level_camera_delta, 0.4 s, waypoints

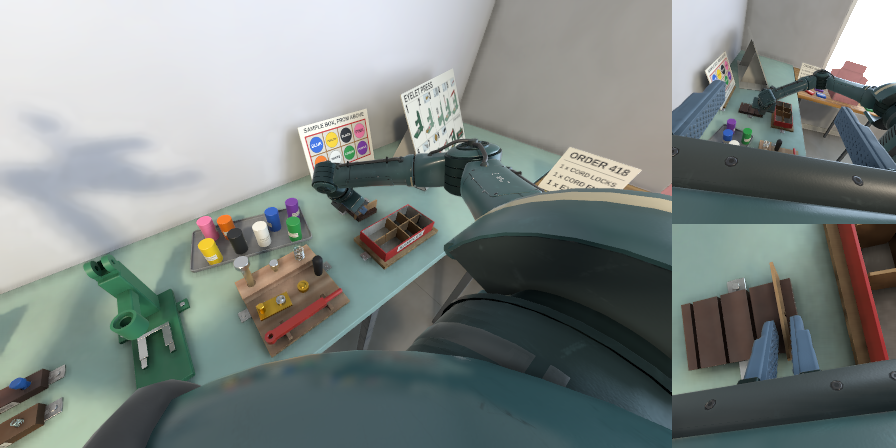R 77 476 550, 49 79 37, 59 1 -80, 14. L -399 36 210, 82 7 57, 57 -7 -82, 110. Base. Head -36 45. Camera 517, 0 70 71, 100 0 0

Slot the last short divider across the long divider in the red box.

R500500500500500500486 L500500500 B500500500
